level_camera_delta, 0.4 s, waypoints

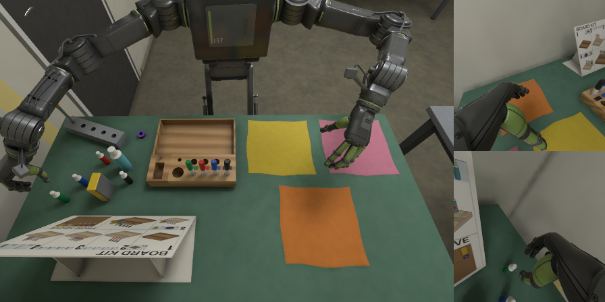R -577 600 259, -2 100 0, -92 -2 -40, 35, tips 15 22 125, 24 72 125, 6 72 125, -10 40 66, -21 39 59. L 277 556 346, -46 89 3, 8 0 100, 96, tips 15 12 123, 21 -106 124, 4 -106 125, -13 -107 122, -28 -104 102. Base. Camera 760, -2 86 51, 100 2 0

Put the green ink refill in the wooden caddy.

R493557499500500500499t500500500i500500500m500500500r500500500l500500500 L500500500 B500500500
